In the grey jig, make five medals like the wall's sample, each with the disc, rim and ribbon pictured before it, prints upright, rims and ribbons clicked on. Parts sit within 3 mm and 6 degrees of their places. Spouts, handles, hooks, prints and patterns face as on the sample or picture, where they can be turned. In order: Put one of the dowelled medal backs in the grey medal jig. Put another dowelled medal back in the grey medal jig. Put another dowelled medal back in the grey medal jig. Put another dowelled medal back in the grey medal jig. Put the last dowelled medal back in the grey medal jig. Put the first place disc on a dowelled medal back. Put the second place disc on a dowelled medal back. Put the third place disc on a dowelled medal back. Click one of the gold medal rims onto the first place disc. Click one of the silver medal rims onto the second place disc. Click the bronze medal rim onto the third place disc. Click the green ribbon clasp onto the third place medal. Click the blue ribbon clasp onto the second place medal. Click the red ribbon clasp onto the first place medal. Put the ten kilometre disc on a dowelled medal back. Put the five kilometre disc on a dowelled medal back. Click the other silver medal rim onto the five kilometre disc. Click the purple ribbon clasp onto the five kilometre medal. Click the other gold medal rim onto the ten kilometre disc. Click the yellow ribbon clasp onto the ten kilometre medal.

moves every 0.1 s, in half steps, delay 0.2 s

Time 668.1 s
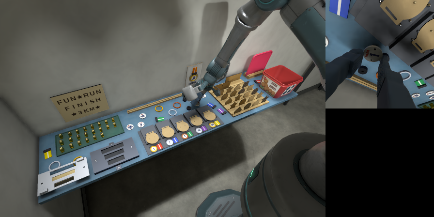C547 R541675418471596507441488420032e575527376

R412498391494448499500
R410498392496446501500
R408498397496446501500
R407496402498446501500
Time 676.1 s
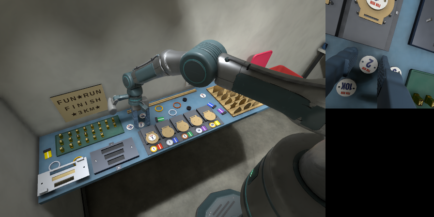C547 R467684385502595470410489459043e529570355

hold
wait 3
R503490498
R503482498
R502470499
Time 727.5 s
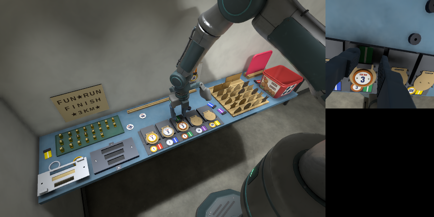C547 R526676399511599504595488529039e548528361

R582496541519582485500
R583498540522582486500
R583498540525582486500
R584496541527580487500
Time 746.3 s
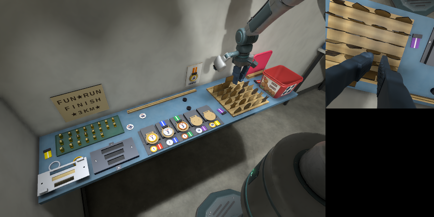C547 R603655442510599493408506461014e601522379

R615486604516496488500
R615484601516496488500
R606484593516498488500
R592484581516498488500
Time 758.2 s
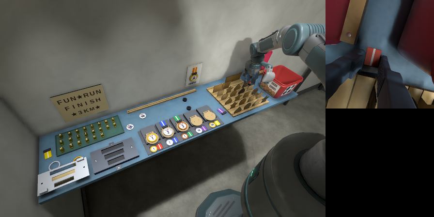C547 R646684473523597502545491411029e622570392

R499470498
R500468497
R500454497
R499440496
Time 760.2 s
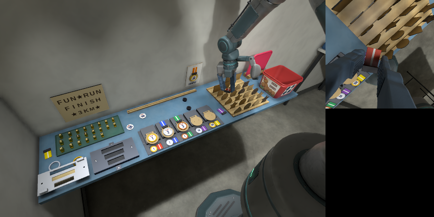C547 R587653419528595488583470453029e587516373

R415496434497470502500
R414496440500470503500
R409498447501468504500
R405498452502468506500
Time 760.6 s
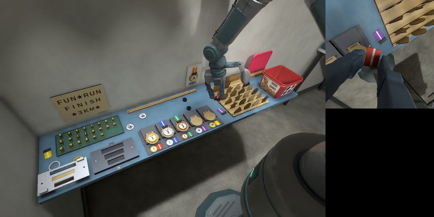C547 R570653405530595492591469472029e574511366

R402498457503468508500
R397500461503470508500
R389506464506468508500
R382512467507468510500
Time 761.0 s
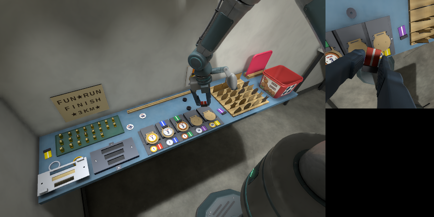C547 R551653396528596501596473493029e563509357

R372524467509468511500
R363534466508468514500
R352546465509466516500
R347550461511466517500
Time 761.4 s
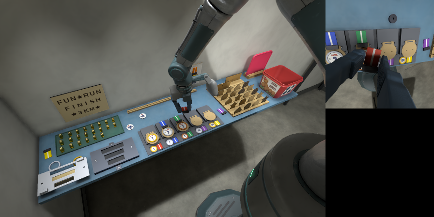C547 R526656389521597511597478513029e550511349

R347554458512468519500
R357554458509472518500
R396550466507478515500
R439544479503486510500
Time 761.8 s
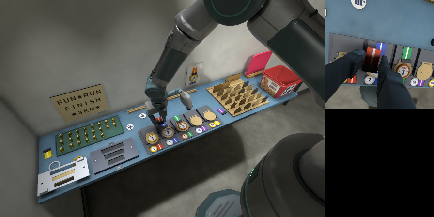C547 R495667381507598521593486534029e535521341

R476532491
R492520499
R501510502
hold
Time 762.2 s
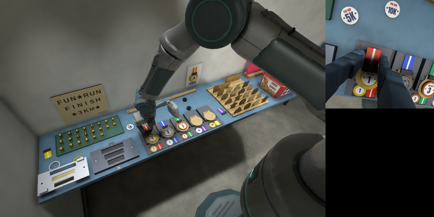C547 R483676377500597523591490541029e527531338

hold
R504496499
hold
R505500504
R510506510501504502500
R511510511
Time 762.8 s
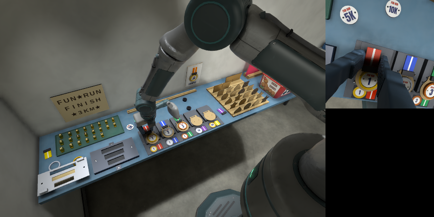C547 R483676377500597523591491541029e527532338

R509508506500504500500
R503508500
R502508499
R503506500
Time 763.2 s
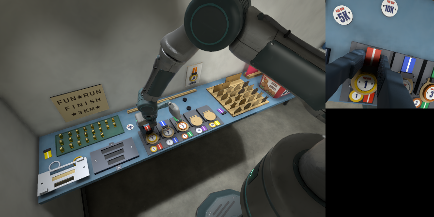C547 R485679379500597523592491539029e526534340

R504496502
hold
hold
R504496499
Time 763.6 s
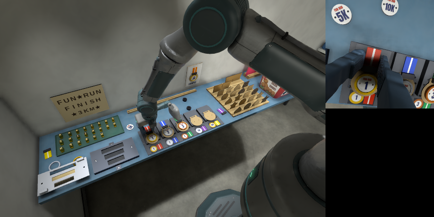C547 R484680379500597523592491539029e526534340

hold
hold
hold
hold
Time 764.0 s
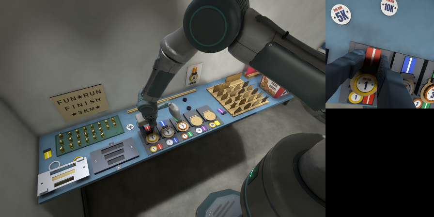C547 R485679379500597523592491539029e527534340

R502492499
R502488499
R502484499
R503484500
R503488500
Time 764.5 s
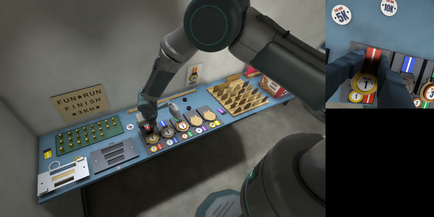C547 R485678379500597523592491539029e527533340

hold
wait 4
R504498502
hold
hold
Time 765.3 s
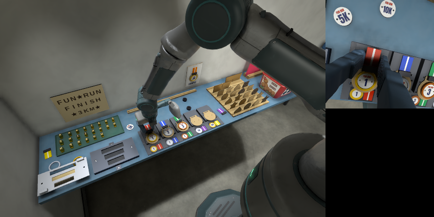C547 R485677379500597523592491539029e527532339

hold
R500502497
R498506497
R498508497
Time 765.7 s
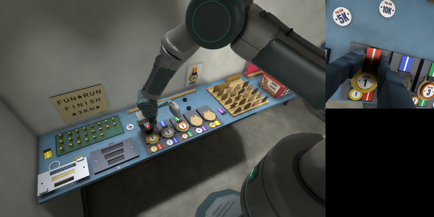C547 R485677379500597523592491539029e527532339

R499508498
R502508499
R503508500
R503502500
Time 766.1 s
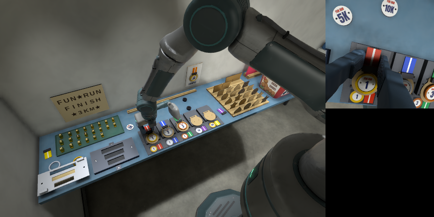C547 R484679379500597523592491539029e526534339

R504496499
R504494499
hold
hold
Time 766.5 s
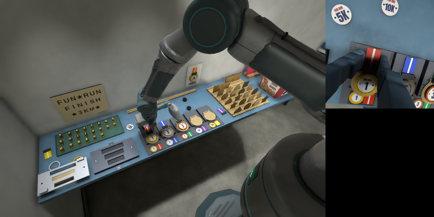C547 R484679379500597523592491539029e526534340

hold
R503496500500500500510
R503496500500500500507
hold
hold
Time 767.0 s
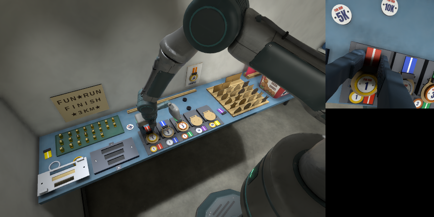C547 R484679379500597523592491539034e526534340

R502498499
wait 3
R503496500
R506490501
R506484501
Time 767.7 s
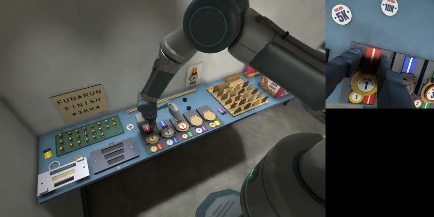C547 R484679379500597523592491539036e526534340

R506480501
R503480500
R503486500
hold
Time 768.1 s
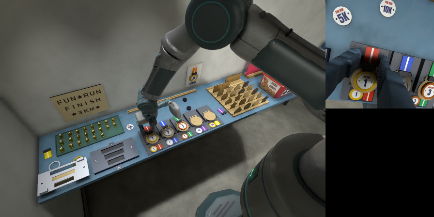C547 R485676379500597523592491539036e527532339

hold
R496496508498516504506
R487496520496536508500
R475498537490566513500
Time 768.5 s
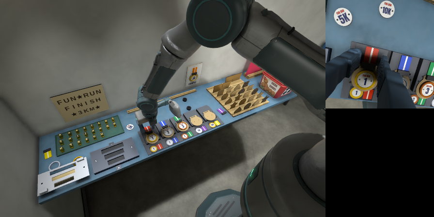C547 R485676379500597523592491538036e528531339

R470500546483590518500
R466502548476606521500
R468504544470610520500
R469504539463610521500
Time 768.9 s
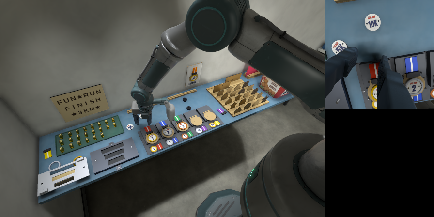C547 R479676387500599514599501489042e528536344

R471504535459608522500
R476504534457596520500
R480508530461580518500
R487510523473552513500
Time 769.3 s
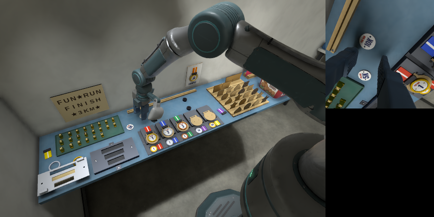C547 R473677395490599491563500422042e532546354

R496510511486526508500
R500504503495508504500
hold
hold
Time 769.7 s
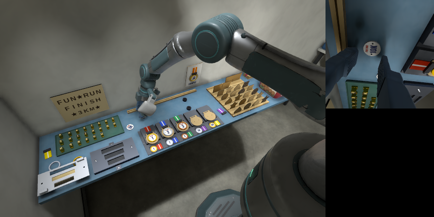C547 R470680399478596480535489407042e536554361

R502498499501500502500
hold
hold
R503504498500490500500
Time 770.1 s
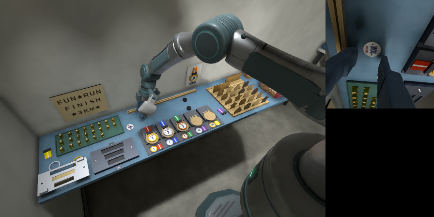C547 R470680399477595480534489407042e537555362

R505510496500482500500
R503516498500486500500
R502516499
R502516496
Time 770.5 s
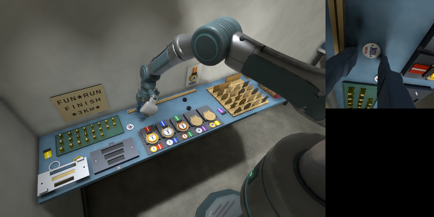C547 R471681399479595478541489410042e536557362

R500512497
hold
hold
R502502499500498500485
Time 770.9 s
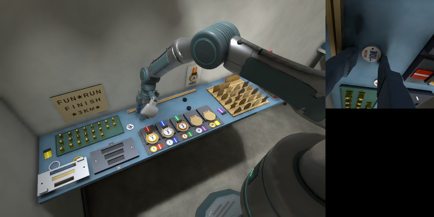C547 R471684399479595479542489410042e536560362

hold
hold
hold
hold
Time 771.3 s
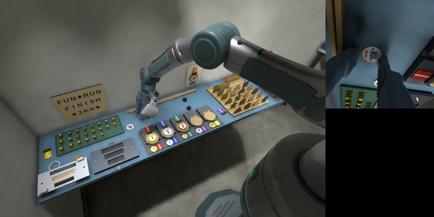C547 R471684399479596479543489410034e536560362

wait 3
R500492497
R505482496
R519472495499500498500
R541466494
R576458490495498496500
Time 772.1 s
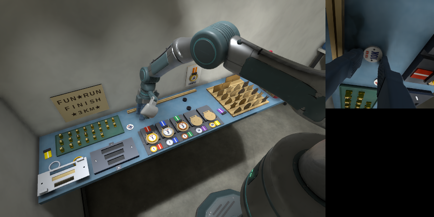C547 R471683398479595478543489410033e536559362

R608454483493498498500
R631462480492498496500
R638478480492498496500
R638490483
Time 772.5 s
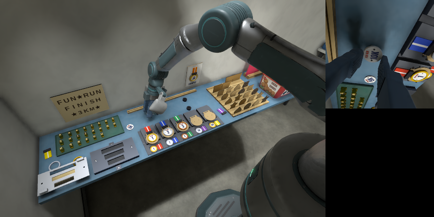C547 R484676397481595476543486411033e542545364

R636494484496500498500
R634494488497502500500
R631494490500502500500
R628496496502504499500
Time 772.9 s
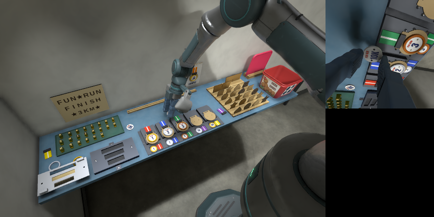C547 R511673393482594473543483412033e554533368

R623498499503504500500
R620500506504506502500
R617504511506506501500
R603510512507506500500
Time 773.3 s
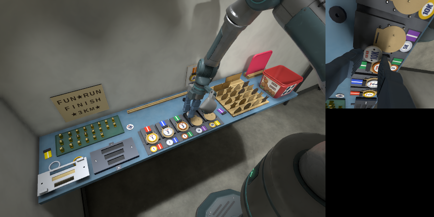C547 R537672393480594474541484410033e569526373

R583516512506506498500
R552516508
R527512502503502498500
R507506500
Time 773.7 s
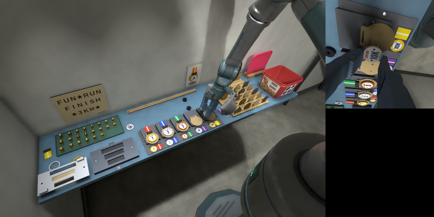C547 R559675396477595479537488408033e584525378

R502502499
hold
hold
hold
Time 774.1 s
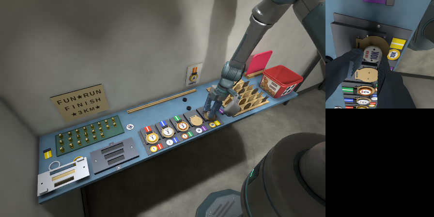C547 R561677396478595480537489408033e584525379

R500496497
R500496497501498502500
R502500496501496502500
R504504495500496500500
R502508496500496500500
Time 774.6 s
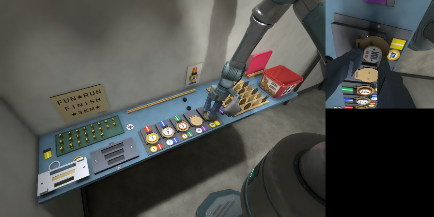C547 R561677396478595480538489408033e584525379

R500508497500498500500
R499506496
R501504494500502500500
hold
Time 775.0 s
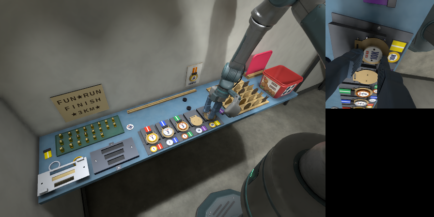C547 R561678396478595479539489409033e584527379

hold
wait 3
R498498497
hold
hold
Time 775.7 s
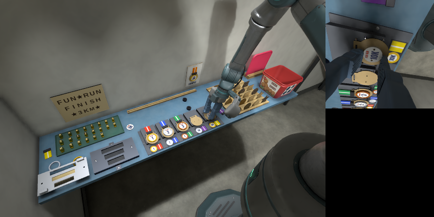C547 R562679395478595479539489408033e584527380

hold
R500498497500500500510
R500498497500500500507
hold
R499496498
hold
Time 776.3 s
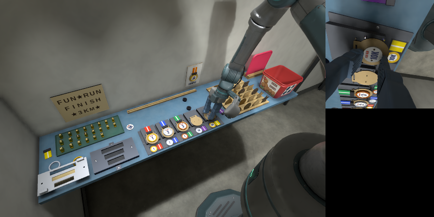C547 R561679395478595479539489408035e584527380

hold
R500498497
hold
R500496497
R502490496
R501484494
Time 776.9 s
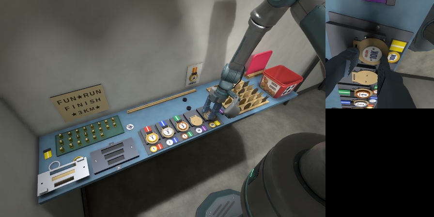C547 R561679395478595479539489408040e584527380

R501476494
R500470497
R500460500
R499454498
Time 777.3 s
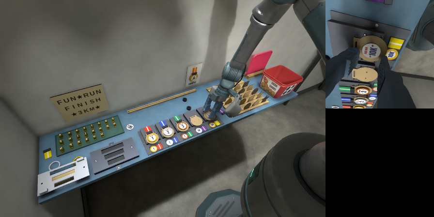C547 R561676395478595479539489408040e584525378

R499460498
R499474498
R500490500
hold
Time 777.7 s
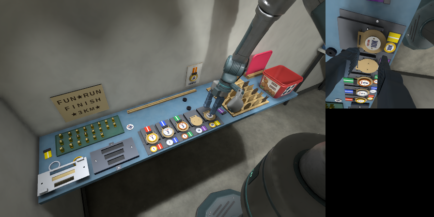C547 R561668395478595479539489408040e585519375

R500500497
hold
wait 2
B501502500
B506509500
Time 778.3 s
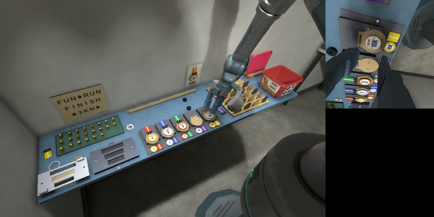C547 R561668395478595479539489408040e586518375

B512520500
B519531500
B525540500
R499498498 B530547500
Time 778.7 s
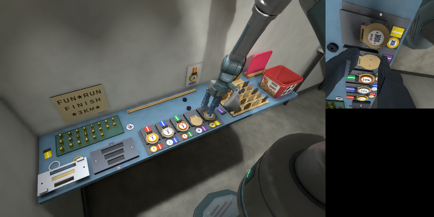C547 R556668394478595479539489408040e581518374

B533553501
B536557501
B537560501
B538560500
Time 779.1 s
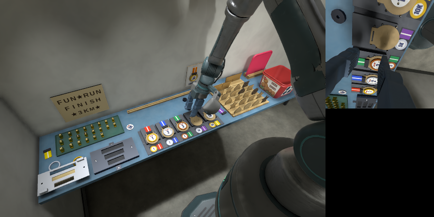C547 R533668390478595479539489409040e560518370

B536558500
B533553500
B529547501
B525539501
